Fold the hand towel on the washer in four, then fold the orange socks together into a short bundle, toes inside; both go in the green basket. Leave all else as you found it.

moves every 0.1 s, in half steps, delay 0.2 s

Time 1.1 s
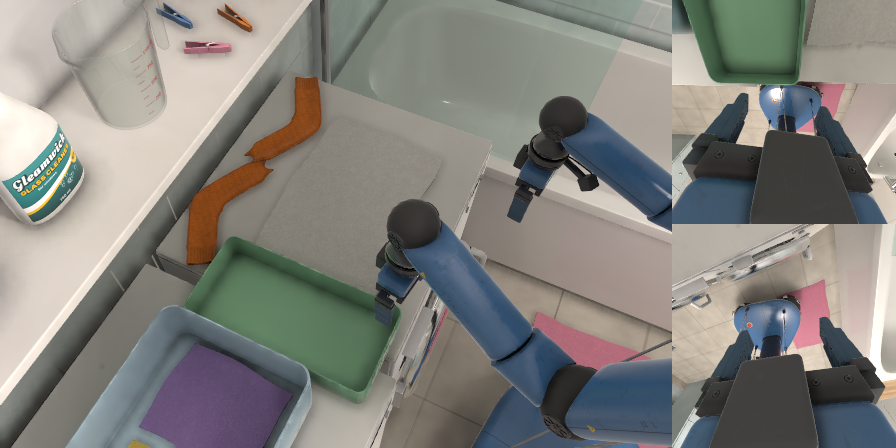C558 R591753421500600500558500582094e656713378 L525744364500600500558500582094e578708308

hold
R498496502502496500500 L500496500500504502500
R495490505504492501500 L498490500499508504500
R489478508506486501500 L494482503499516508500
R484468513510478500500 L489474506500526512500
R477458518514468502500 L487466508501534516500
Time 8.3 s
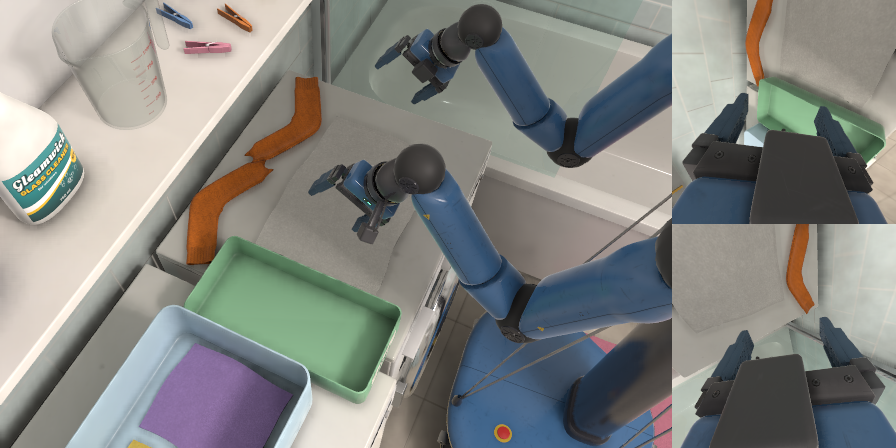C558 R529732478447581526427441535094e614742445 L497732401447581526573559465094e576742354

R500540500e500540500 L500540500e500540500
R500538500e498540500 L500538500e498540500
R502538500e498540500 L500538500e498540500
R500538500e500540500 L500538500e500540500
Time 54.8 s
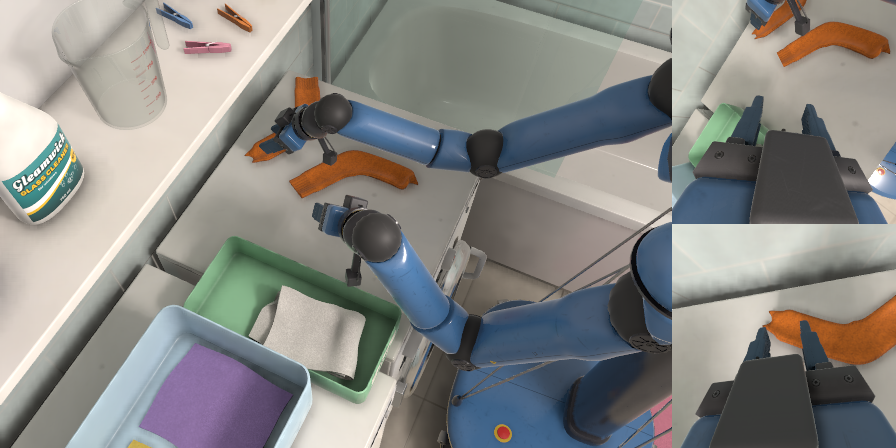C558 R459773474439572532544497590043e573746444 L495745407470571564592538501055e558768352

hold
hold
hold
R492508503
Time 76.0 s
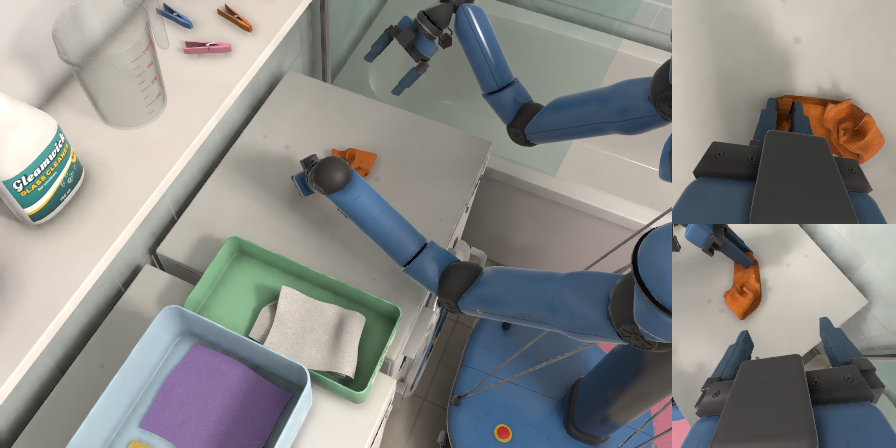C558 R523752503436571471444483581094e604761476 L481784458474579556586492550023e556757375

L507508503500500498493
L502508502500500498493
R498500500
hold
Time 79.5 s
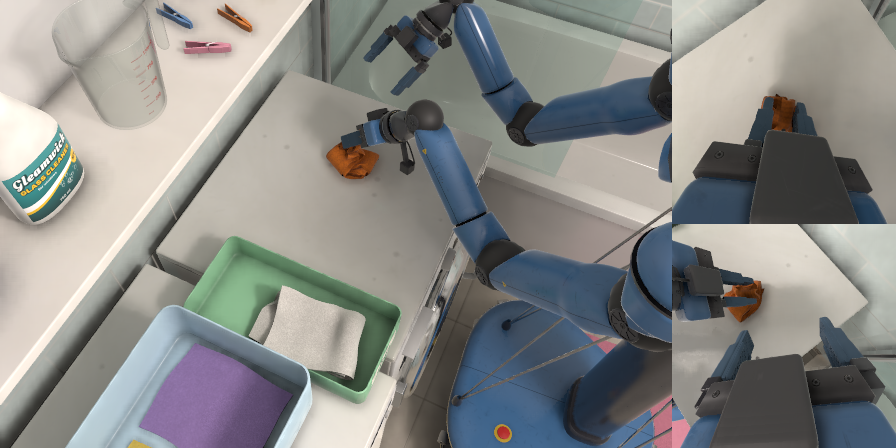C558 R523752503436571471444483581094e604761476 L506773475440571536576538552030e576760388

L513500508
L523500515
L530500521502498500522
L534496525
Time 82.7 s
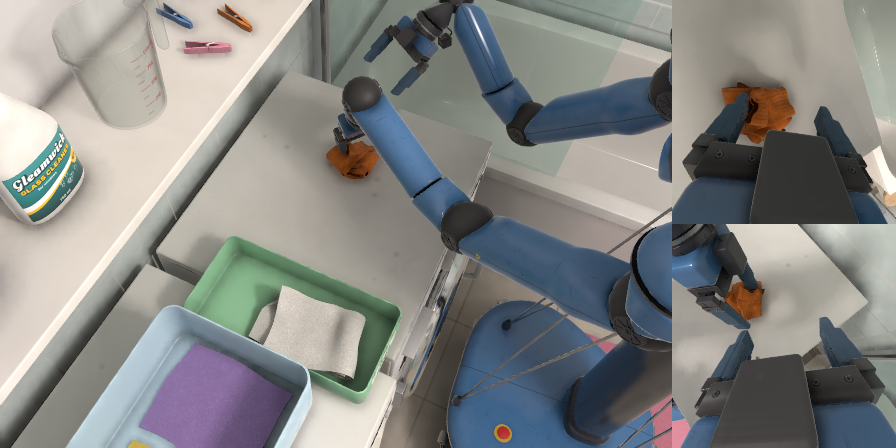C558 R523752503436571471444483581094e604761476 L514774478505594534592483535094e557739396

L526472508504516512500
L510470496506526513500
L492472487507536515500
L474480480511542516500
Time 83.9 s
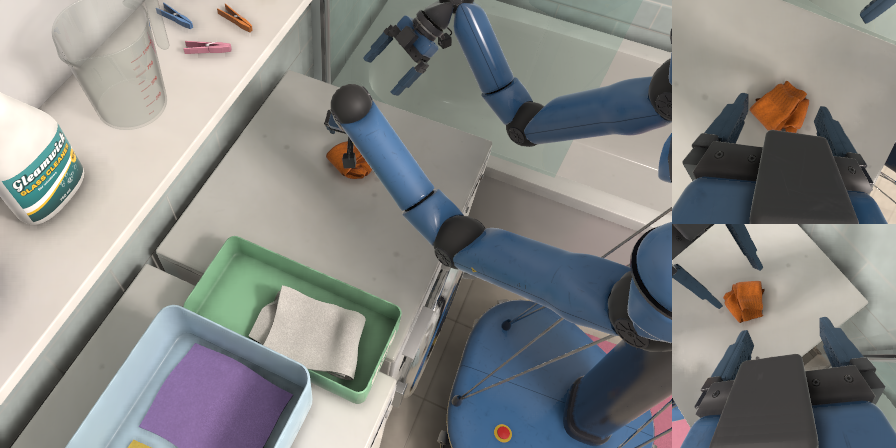C558 R523752503436571471444483581094e604761476 L509764472508589546595507471094e554743391

hold
hold
L498512500499506496500
L494526503499512492500
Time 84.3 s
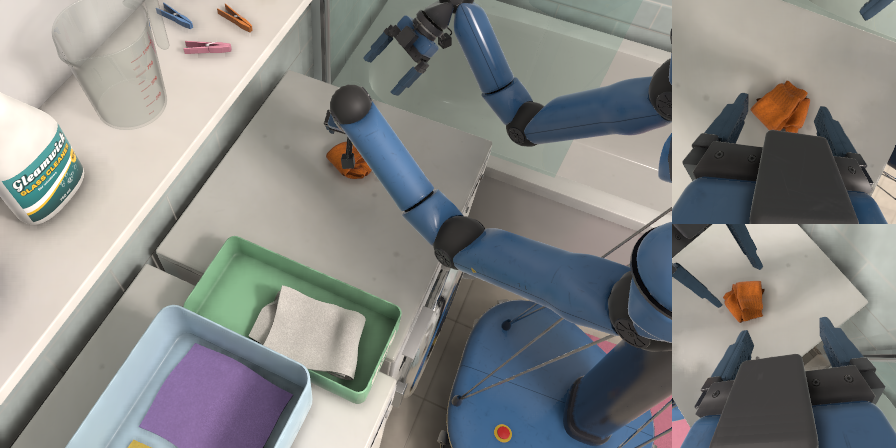C558 R523752503436571471444483581094e604761476 L509764472508588546595507470094e554743390

L492540503496514490500
L494550501497512492497
L498552500
L500548500500502500478
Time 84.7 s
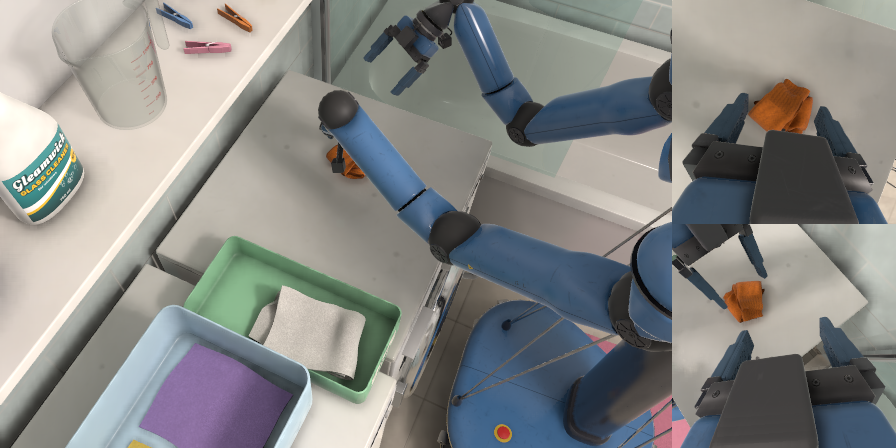C558 R523752503436571471444483581094e604761476 L508771473517589543592501462094e552740391

L502538500
L500526500500500500490
L500514500500500500490
L500506500500500500490
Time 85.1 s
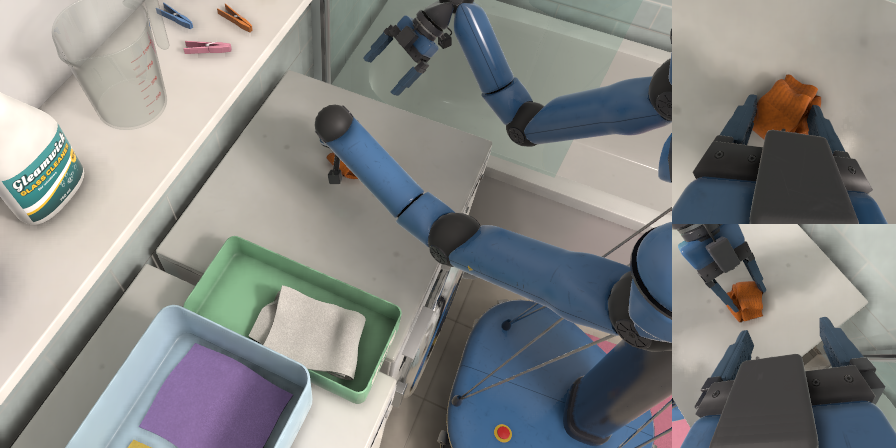C558 R523752503436571471444483581094e604761476 L508781473518589543592501460071e551740391

L500502500500500500490
L500502500500500500490
L500504500500500500490
L500504500500500500490
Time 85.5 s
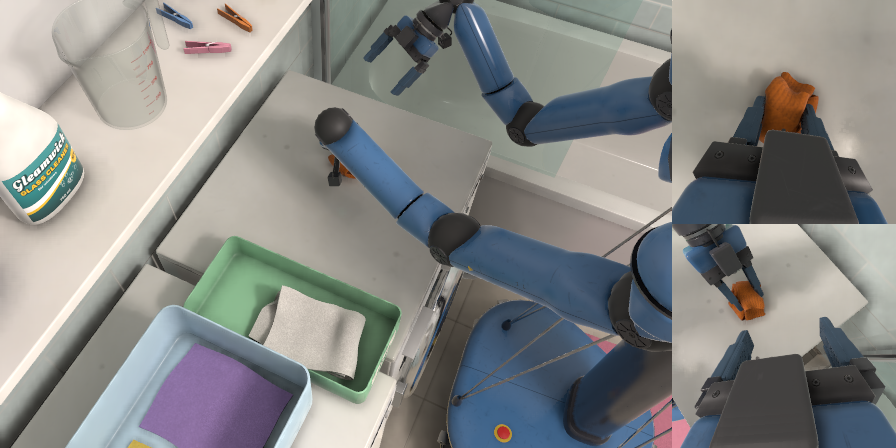C558 R523752503436571471444483581094e604761476 L508783473518589542592500460051e551740390

L500504500500500500490
L500506500500500500490
L500506500500500500490
L500506500500500500490
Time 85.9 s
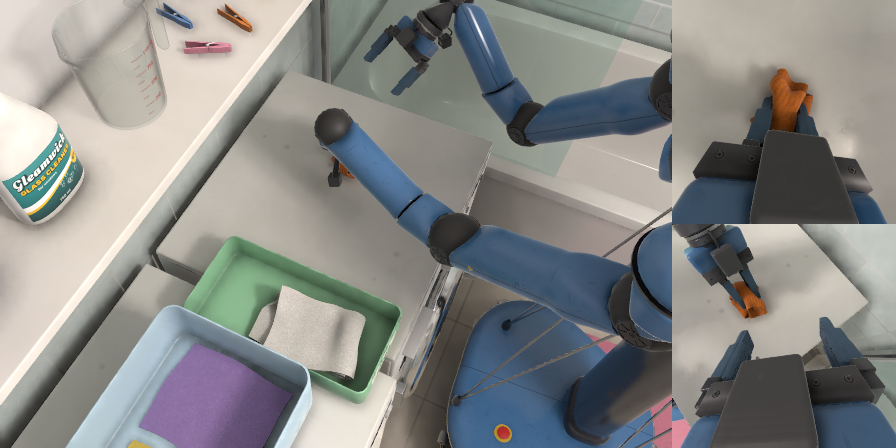C558 R523752503436571471444483581094e604761476 L508783473519589543592500460032e551740390

L500504498500500502490
L500504498500500502490
L500506500500500500492
L500506500500500500493
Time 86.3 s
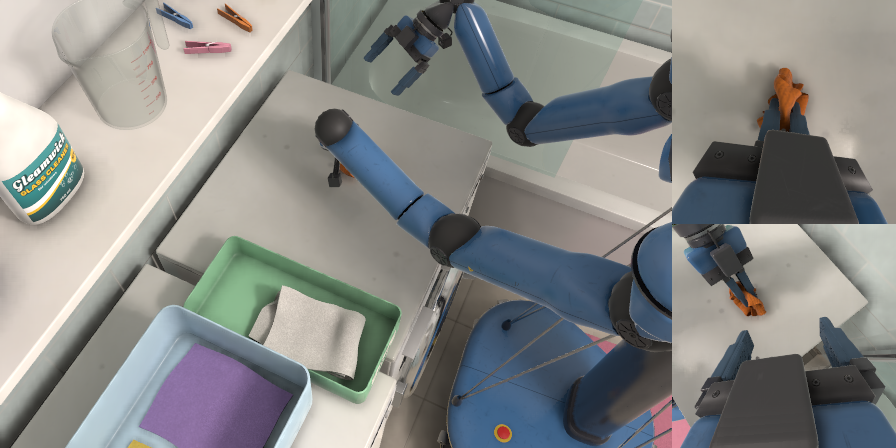C558 R523752503436571471444483581094e604761476 L508783473518588543592501460015e552741390

L500504500498500500494
L500504500498500500494
L500504500500500500494
hold
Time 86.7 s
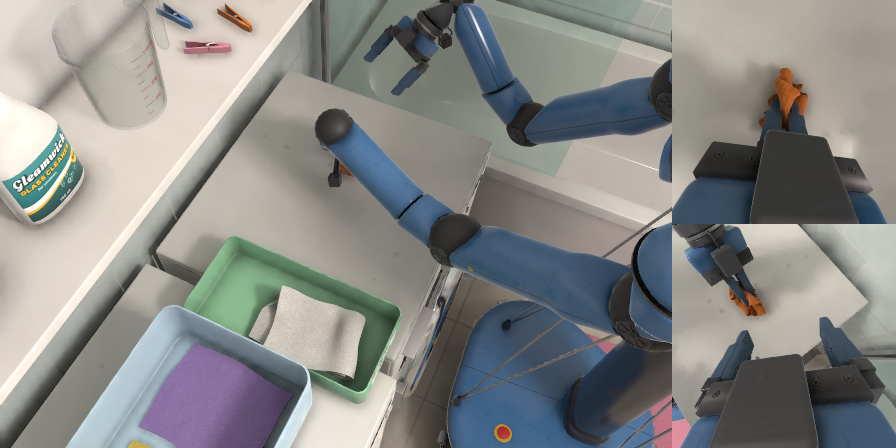C558 R523752503436571471444483581094e604761476 L508783473518589543592501460012e552740390

L498500498500498500500
L496490499500496500500
L493476495502494498500
L488454490504490497500
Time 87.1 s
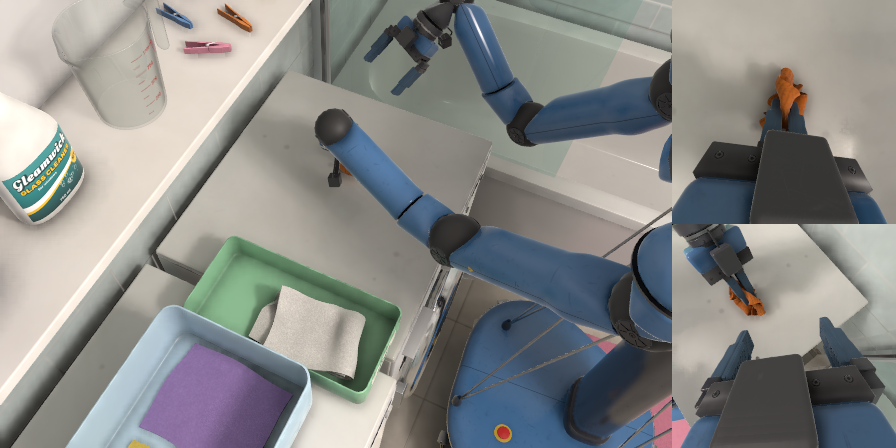C558 R523752503436571471444483581094e604761476 L507782473518589543592501461011e551741390

L481440481504484499500
L472434466506476499500
L468436451506468499500
L461446435506462499500
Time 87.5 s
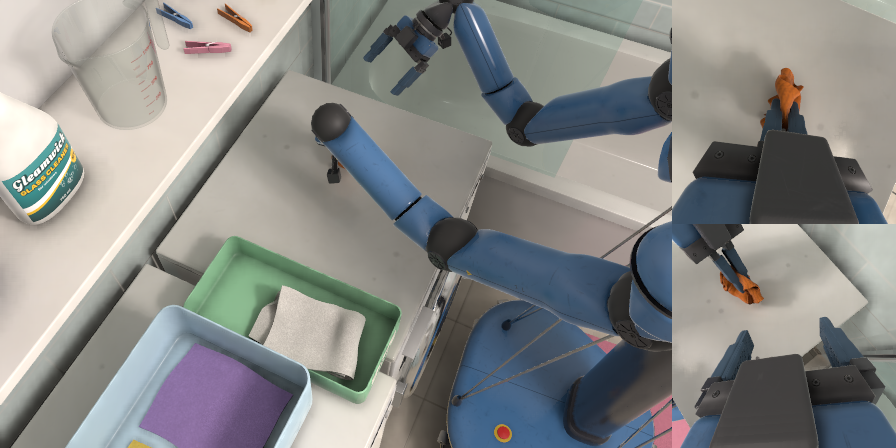C558 R523752503436571471444483581094e604761476 L504772470514587547595501470011e551741389

L460456426506456499500
L457460420506454501500
L456460416506452501500
L454462416506452501500
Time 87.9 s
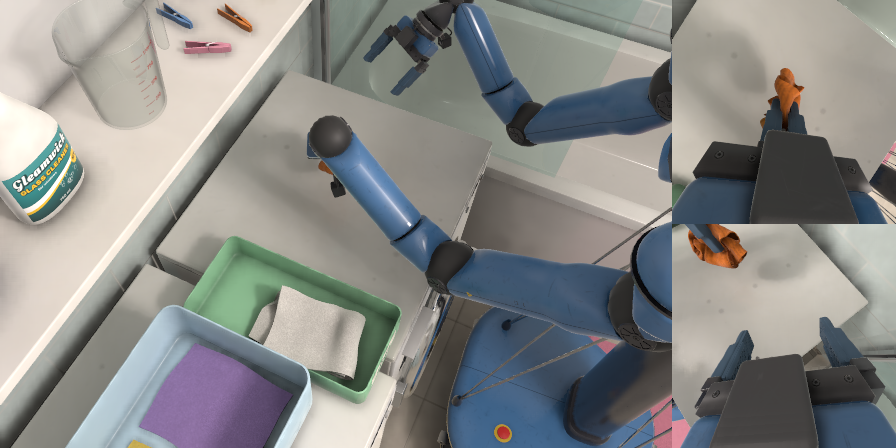C558 R523752503436571471444483581094e604761476 L495760455499585553600501500011e550748380

L454462416504452501500
L456462414504452501500
L456462414506452501500
L454466414506452501500
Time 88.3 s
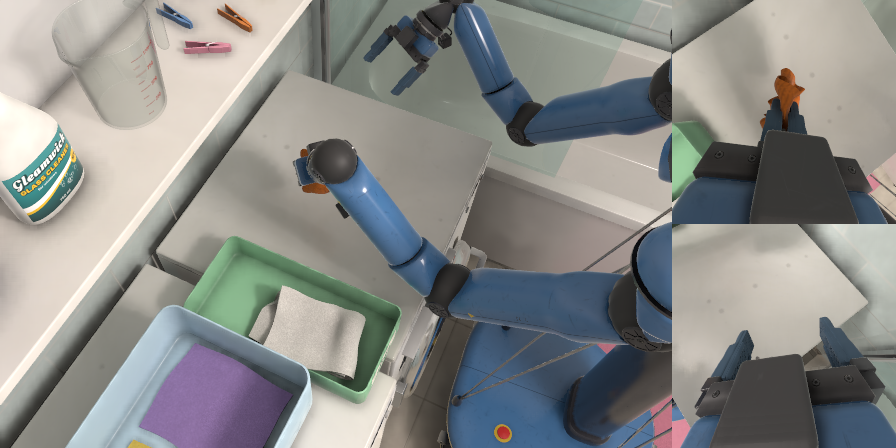C558 R523752503436571471444483581094e604761476 L485752436479582553593501536011e549754372

L452472415504452501500
L450484415502454502500
L446496418500458500500
L440510419500462500500
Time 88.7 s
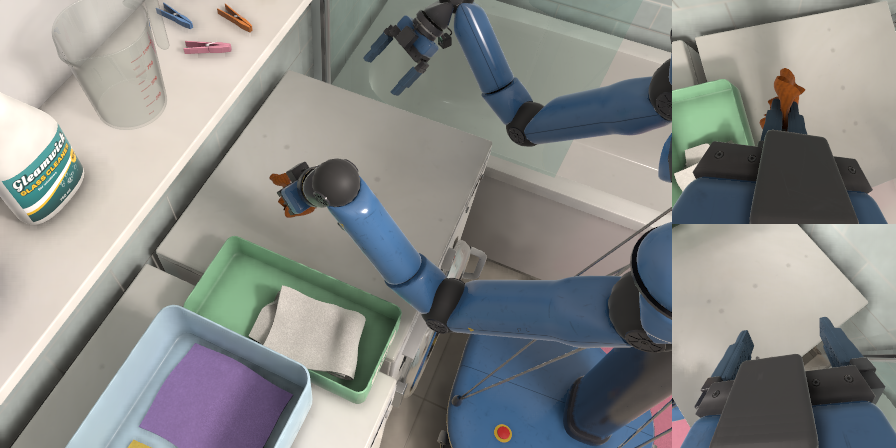C558 R523752503436571471444483581094e604761476 L474745417460580545575500566010e547755365

L436518419500462498500
L437524421498462498500
L439522427498464498500
L449520433498470498500
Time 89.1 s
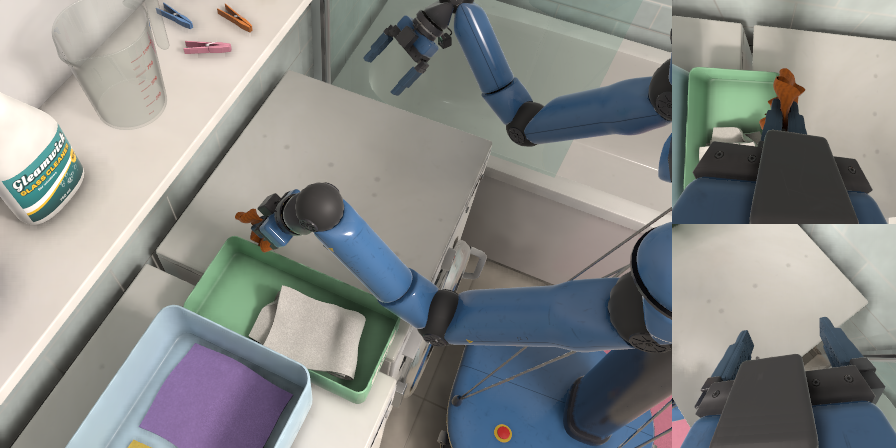C558 R523752503436571471444483581094e604761476 L461748399450580532552499585010e545756360

L459516446498476500500
L472512464498482500500
L484506478500490500500
hold
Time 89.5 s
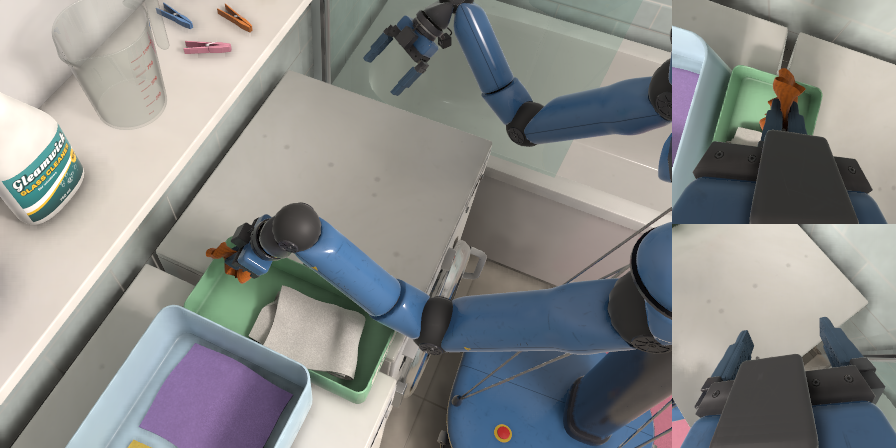C558 R523752503436571471444483581094e604761476 L449752386445581519532500595010e542754355

L500500498500498500500
hold
hold
hold
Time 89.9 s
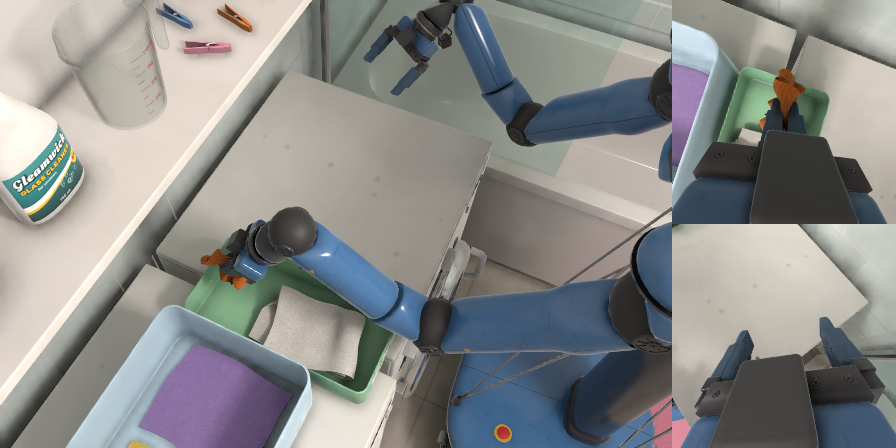C558 R523752503436571471444483581094e604761476 L448753384444581518530499595010e541754355

hold
hold
hold
hold
L500498500
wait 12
L502510500500498498500
L504524499499498496500
L506544497497500494500
L507560495496500490500
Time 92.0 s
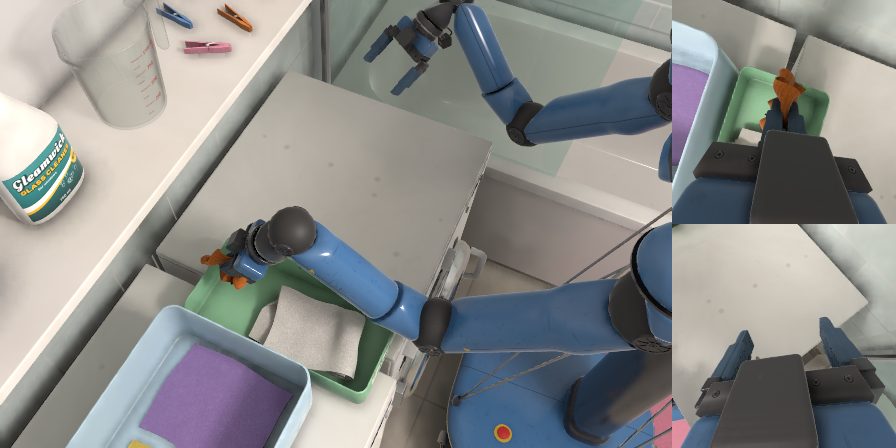C558 R523752503436571471444483581094e604761476 L449754384445582518530499595010e542754355

L507564495496498490500
L506560497499498492500
L504556499499500492500
L502550500497500494500
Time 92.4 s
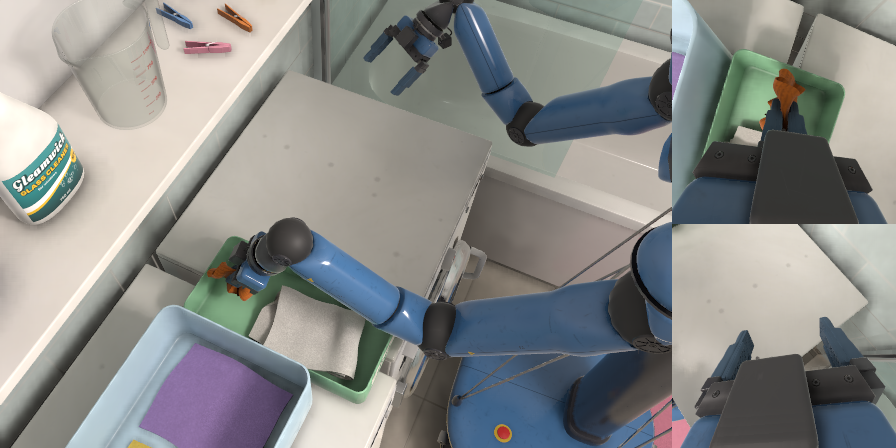C558 R523752503436571471444483581094e604761476 L450765384450585516530500596010e544757354

L502544500497500496500
L500540500499500496500
L500530500
L500518500500498498500
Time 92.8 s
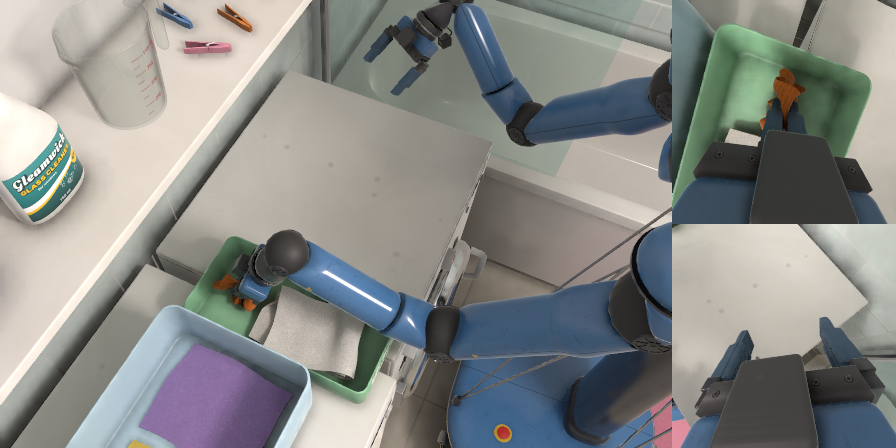C558 R523752503436571471444483581094e604761476 L450777384454587515530500595010e547759353

L500510500
hold
hold
L500502500500500500510
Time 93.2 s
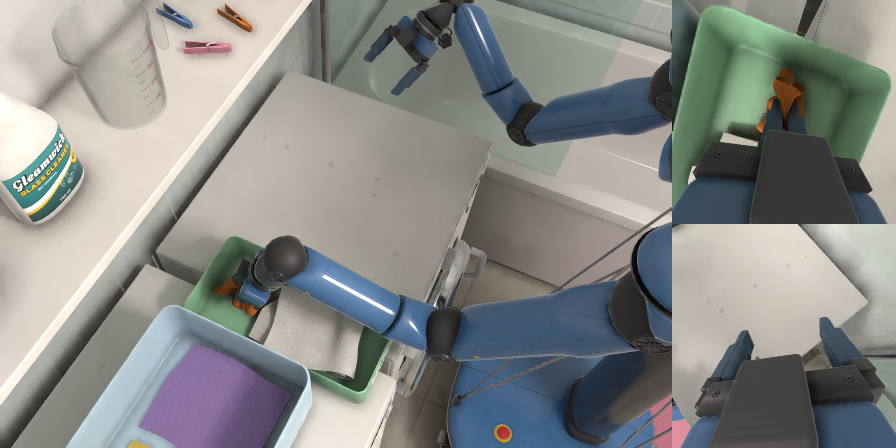C558 R523752503436571471444483581094e604761476 L450782384455588514530500596010e547760353

L500500500500500500508
hold
hold
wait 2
L500500500500500500519
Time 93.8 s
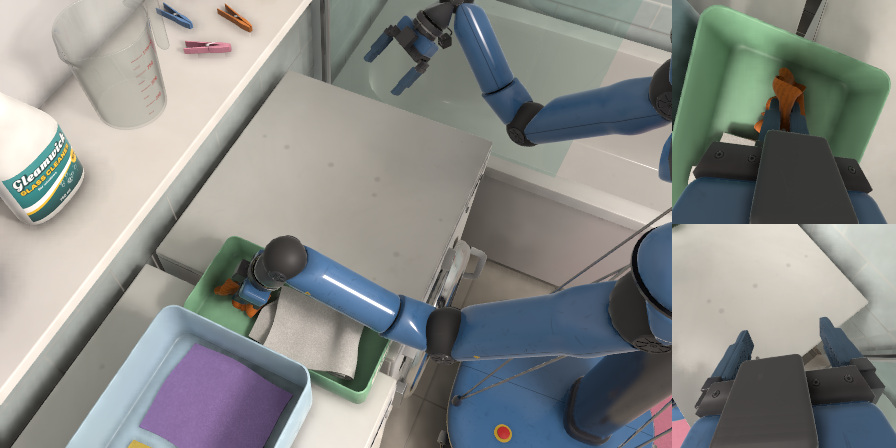C558 R523752503436571471444483581094e604761476 L450782384455588514530500595018e547760353

hold
L500498500500500500538
L500496500
L500496500500500500540
L500496500
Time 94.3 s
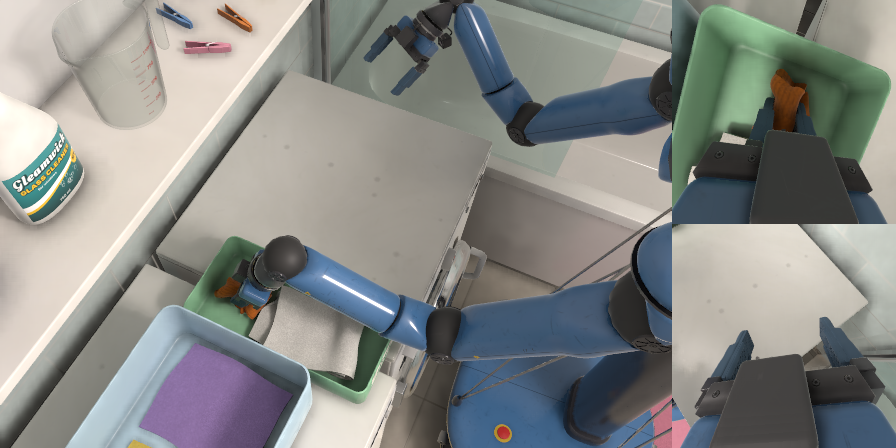C558 R523752503436571471444483581094e604761476 L450782384455588514530500596035e547760353

L500494500
L502486498
L502476498
L502460500
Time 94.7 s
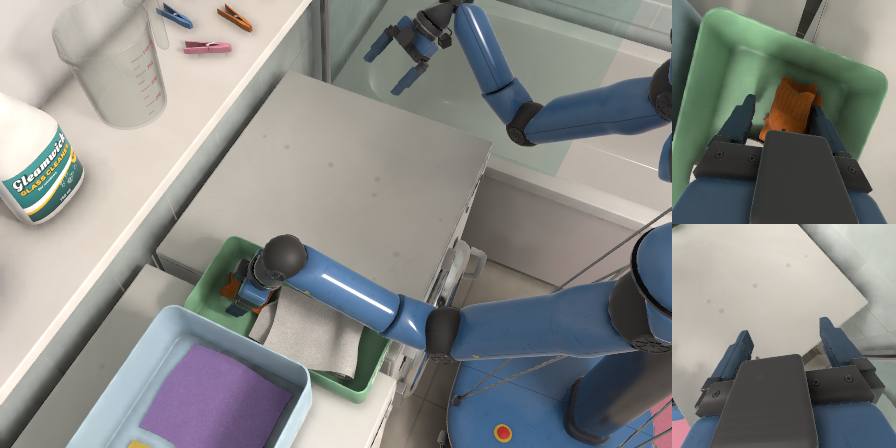C558 R523752503436571471444483581094e604761476 L450781384455588514530500596075e547759353

L504446499498502500500
L508434497494512503500
L509428494488522504500
L511422490481534507500
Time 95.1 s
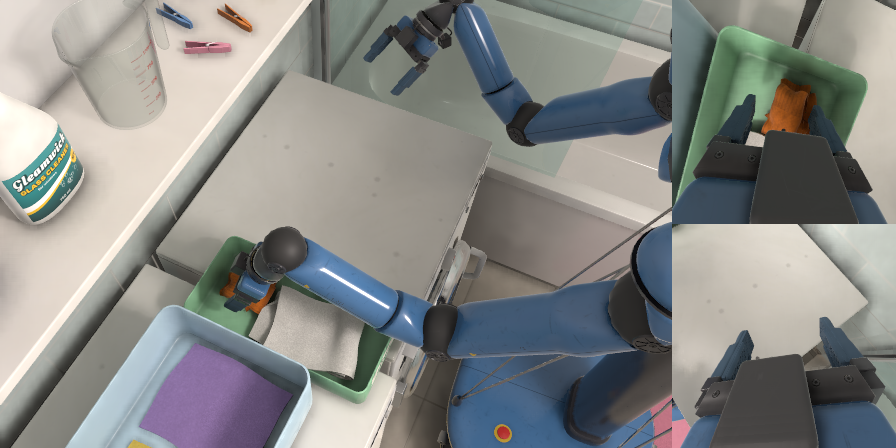C558 R523752503436571471444483581094e604761476 L451772383455588514530500595075e545757354

L514420488476546512500
L518424485472552513500
L519430483472552515500
L522448474472552517500
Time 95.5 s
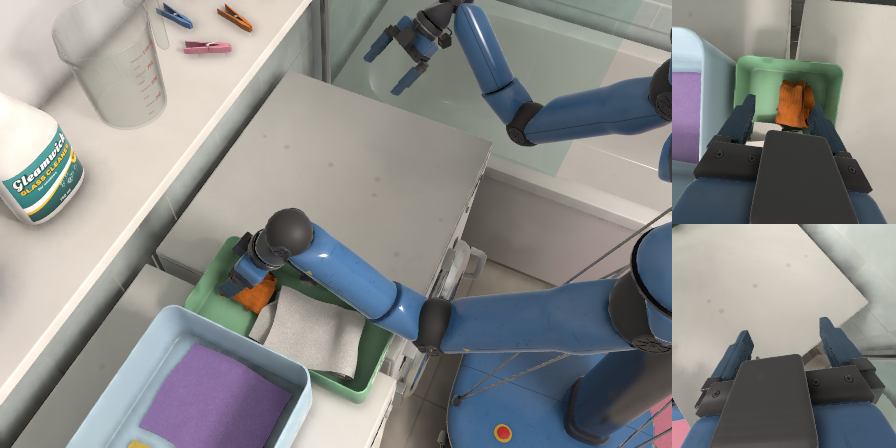C558 R523752503436571471444483581094e604761476 L453756382453587514553515584075e541754355

L527464467473554519500
L530472463475554518500
L532476458475554520500
L534480458474554525500
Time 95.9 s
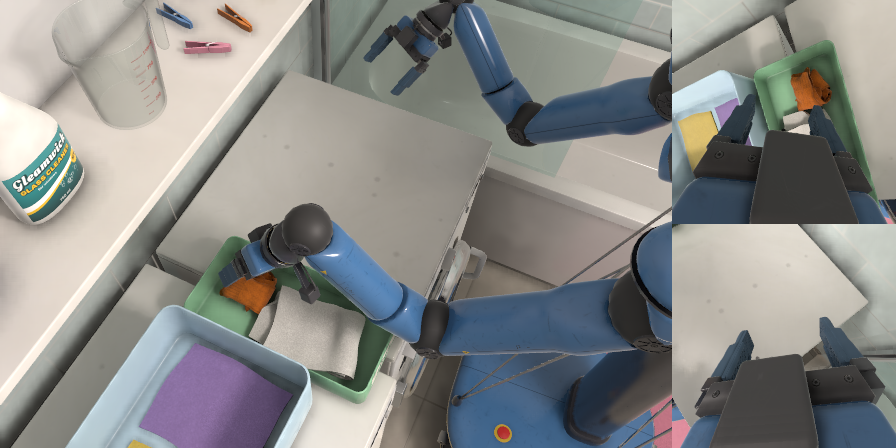C558 R523752503436571471444483581094e604761476 L458743376448584516577538551076e540754352

L534480460474552527500
L532480462476550526500
L529482467478546524500
L522486474481534519500
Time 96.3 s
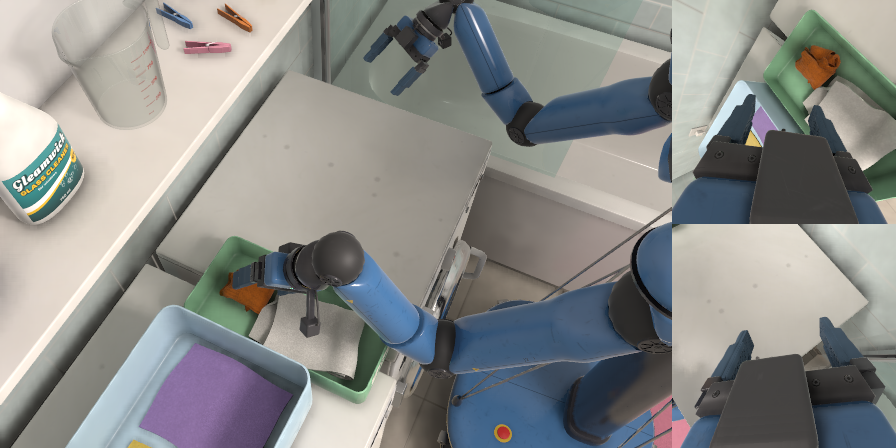C558 R523752503436571471444483581094e604761476 L465738367441577523580559508075e545759346

L514492484488522512500
L507496493495512507500
L502500498498504502500
L500500500
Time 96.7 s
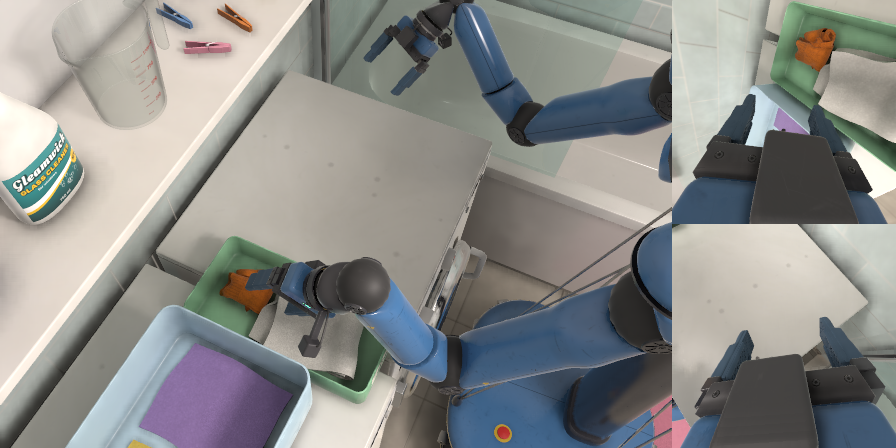C558 R523752503436571471444483581094e604761476 L470735361437572529569569479075e548762340

hold
L502500500500498500487
L502504500504494497500
L504508501507486495474
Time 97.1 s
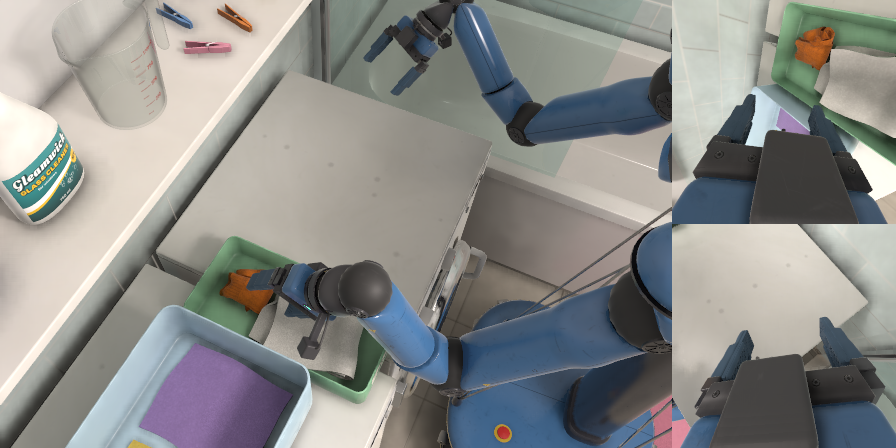C558 R523752503436571471444483581094e604761476 L471735361436571530567570477075e548763340

L507514503515476492500
L509520505520466487478
L511524506524458484500
L513528504527454481490
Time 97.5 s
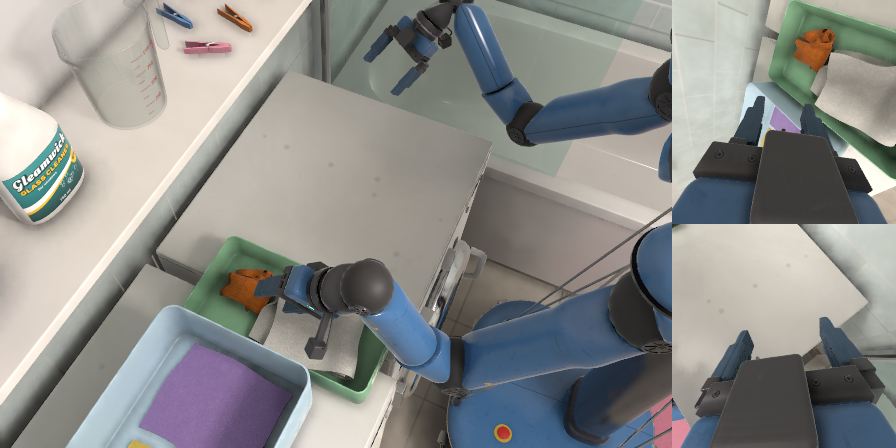C558 R523752503436571471444483581094e604761476 L471737361436572527572568489049e550764341

L512532502526452484500
L512536498522448486489
L509542492516444487500
L508544489510442486492
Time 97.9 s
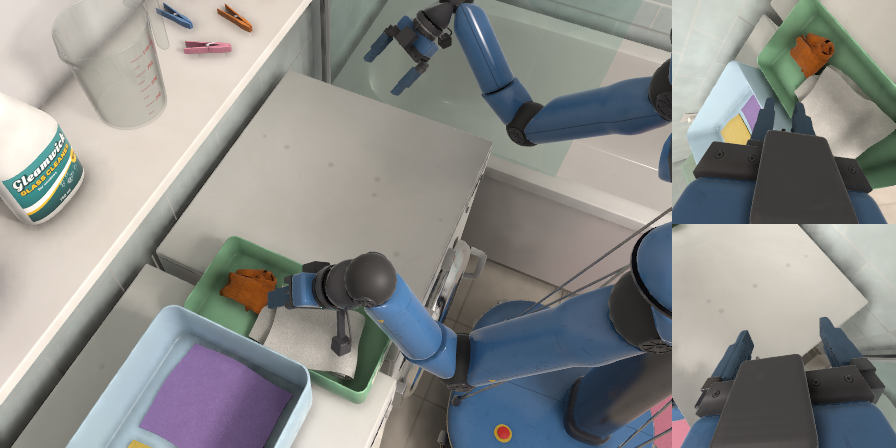C558 R523752503436571471444483581094e604761476 L474744362438576520578557527027e553766343

L508546487508442489500
L508544487507442493500
L510542486505446495500
L510536488503454495500
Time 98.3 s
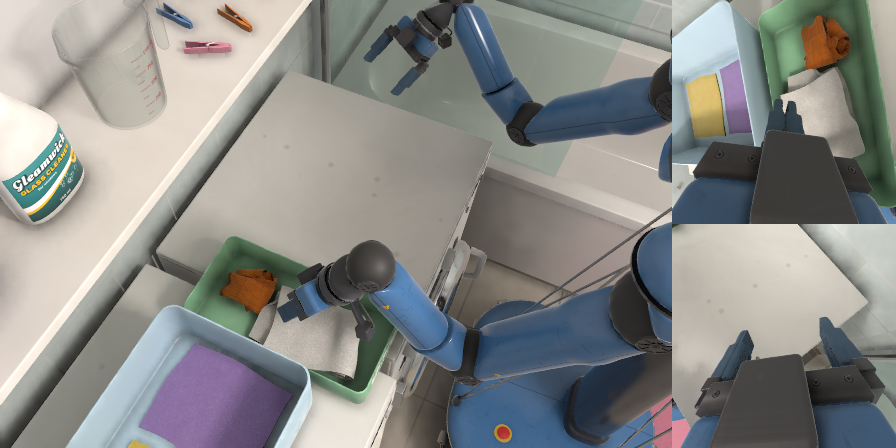C558 R523752503436571471444483581094e604761476 L476755359441581498559545568006e560770348

L507526491504466497500
L503516495502478498500
L502508498
L502502500500498500500
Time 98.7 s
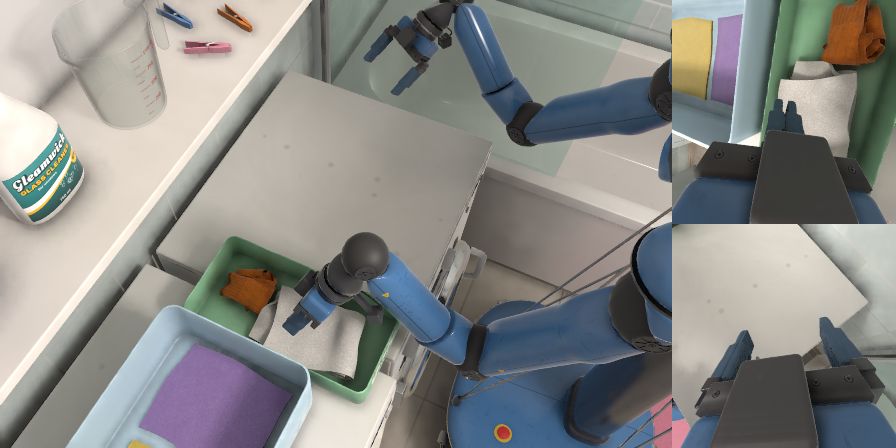C558 R523752503436571471444483581094e604761476 L477761357446582483537541583006e562770349

hold
hold
L498510498
L493524497500500498500
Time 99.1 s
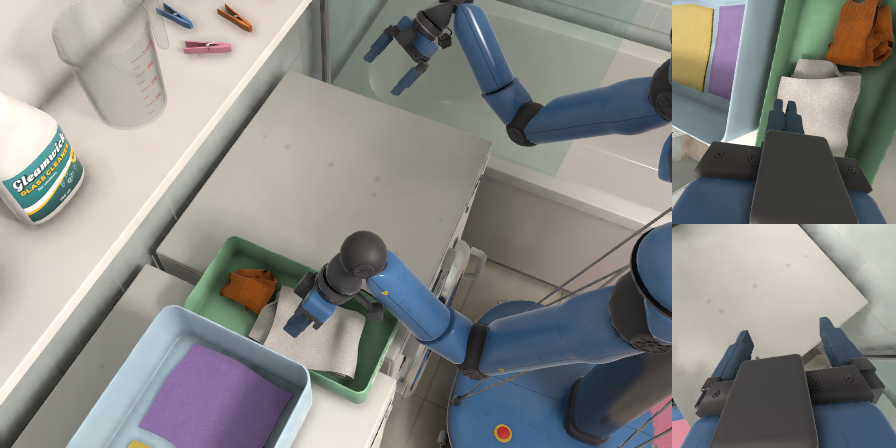C558 R523752503436571471444483581094e604761476 L478762357447583481534541585006e562770350

L489540496
L489550494500498498500
L491550495
L494544499
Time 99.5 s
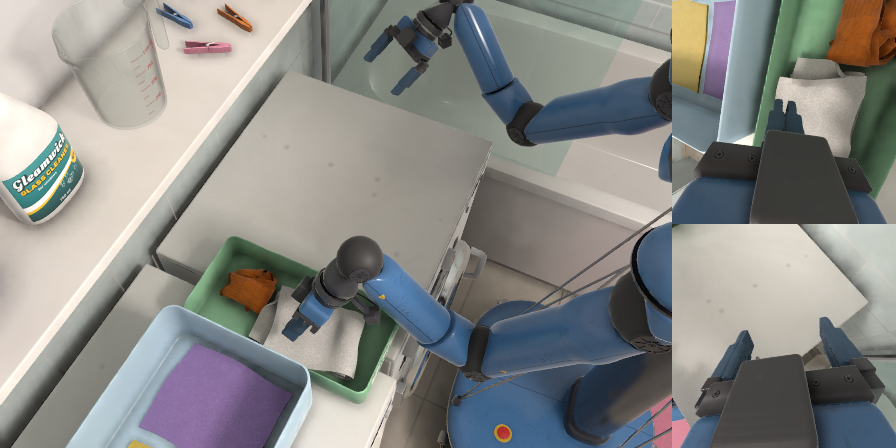C558 R523752503436571471444483581094e604761476 L476768357448583481534541585006e564772349

L492534503
L491528508
L488516512
L484506517
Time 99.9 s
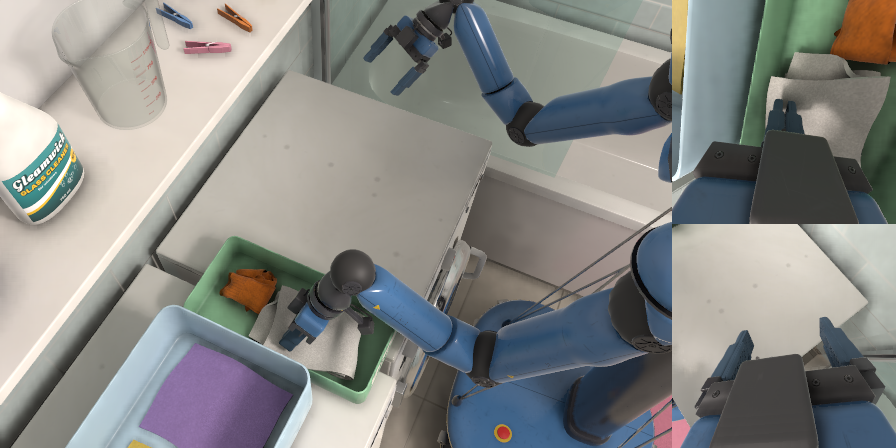C558 R523752503436571471444483581094e604761476 L474778356449584480534541585005e567774347

L479504518
L477504518
L479500518
L483494517500502500509
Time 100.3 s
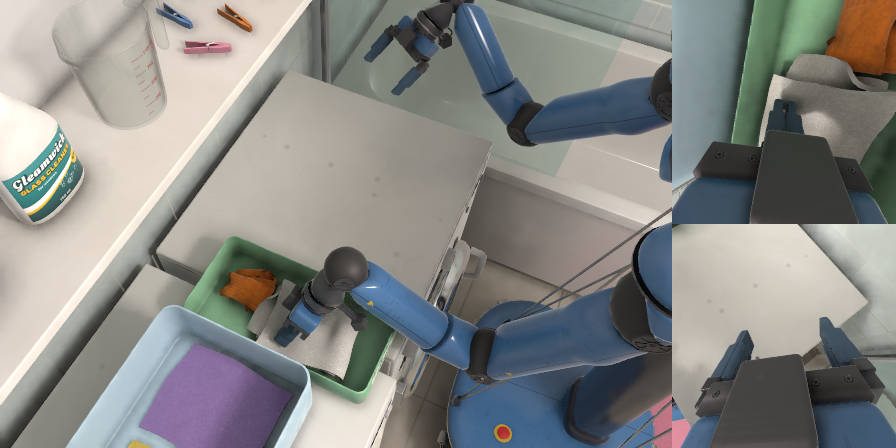C558 R523752503435571471444483581094e604761476 L471779359449583480533541585005e565772348

L488480512
L495462505502500500539
L508448497502500502500
L523438490505502503540
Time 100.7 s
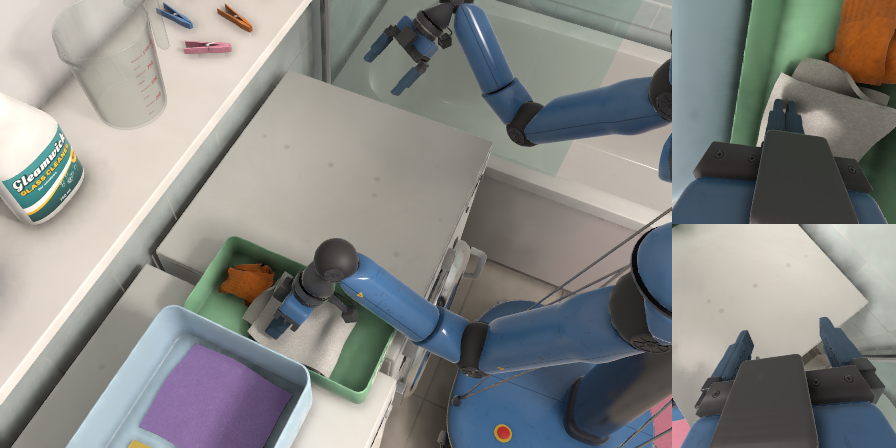C558 R523752503436571471444483581094e604761476 L467776363449584480534541585006e560769351

L536434486505502505540
L540436485505502505531
L534450486505502505500
L523466490505502505500
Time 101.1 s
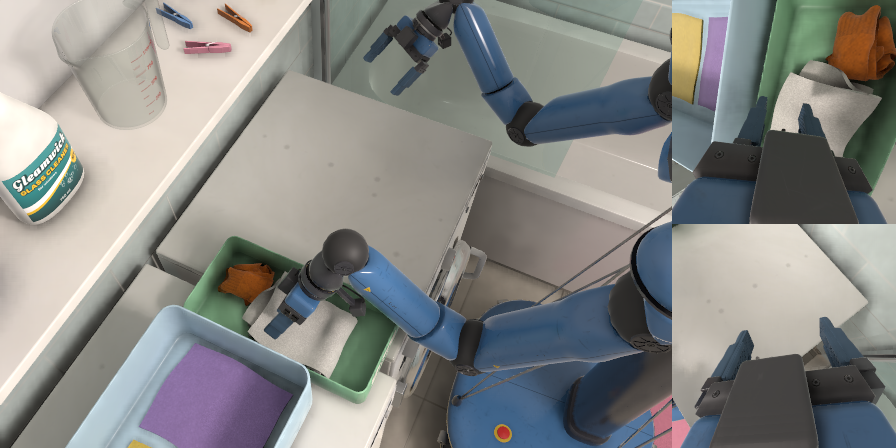C558 R523752503436571471444483581094e604761476 L472765361446583483534539585053e560769351

L511482494
L504494497500500502500
hold
hold
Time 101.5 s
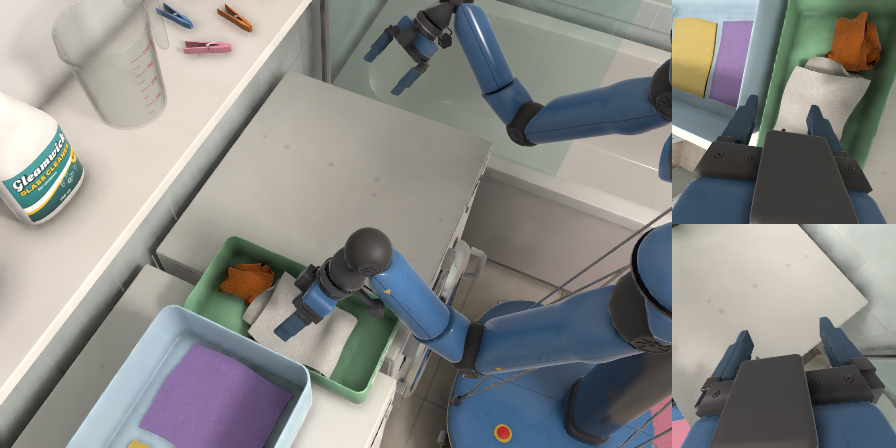C558 R523752503436571471444483581094e604761476 L477757359443581487534538586069e560769350

L502486502505502503510
L507472503508504509520
L512450502513506516500
L517432503516510522519
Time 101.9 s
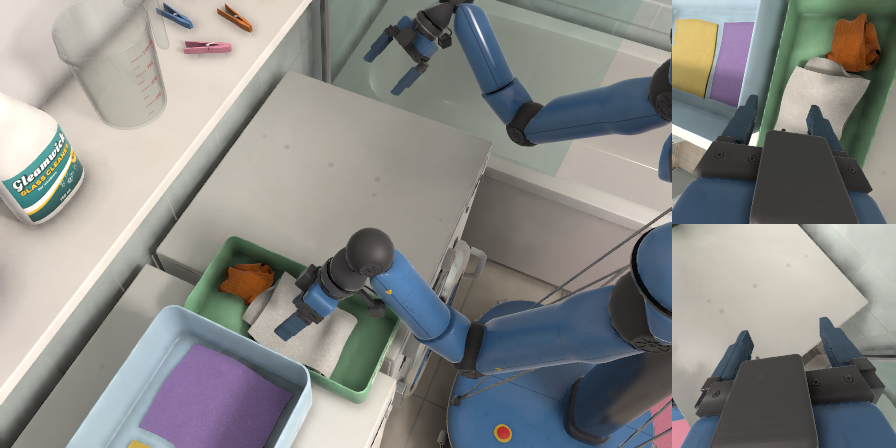C558 R523752503436571471444483581094e604761476 L477755359442581488534537586069e560769350

L517424505518512523500
L517428505518512523500
L513444504513508518500
L509464503508506511500
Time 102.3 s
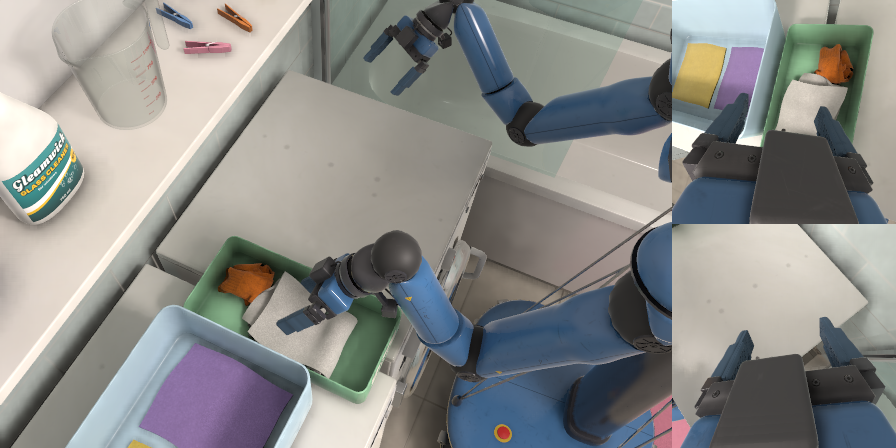C558 R523752503436571471444483581094e604761476 L481742360430572501535532588094e560769348

L504484501
L500496500500500502500
hold
hold
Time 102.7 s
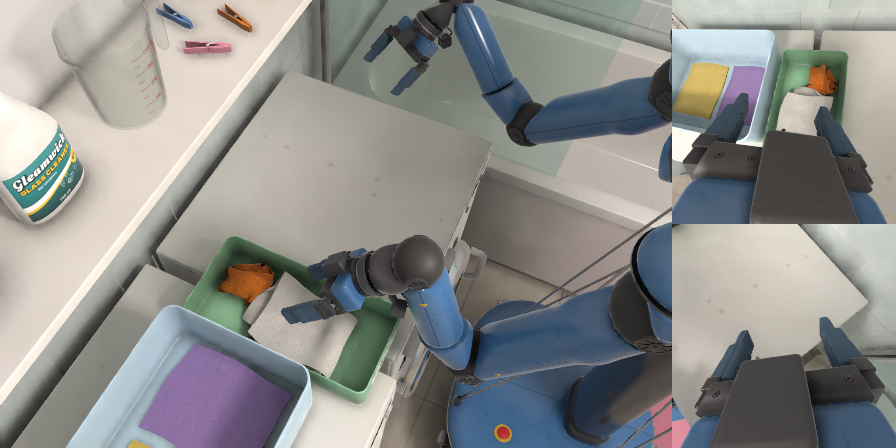C558 R523752503436571471444483581094e604761476 L483733361424564510536529588094e558769347

hold
hold
hold
hold
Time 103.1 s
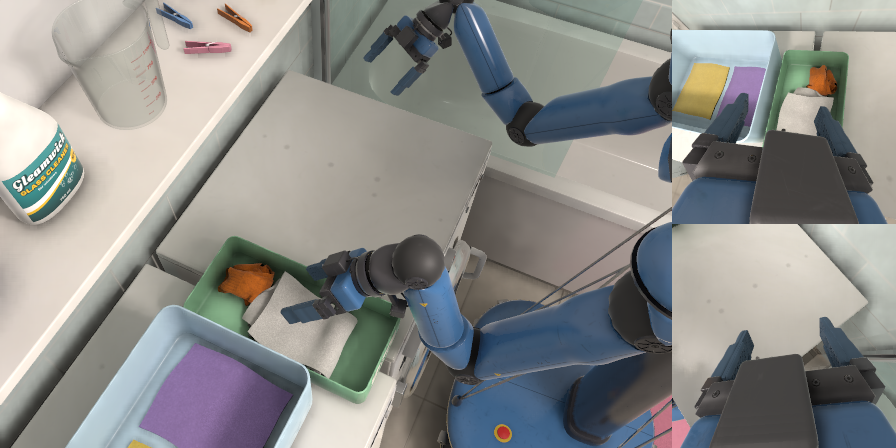C558 R523752503436571471444483581094e604761476 L483733361424564509536530589094e558769347

hold
hold
hold
hold
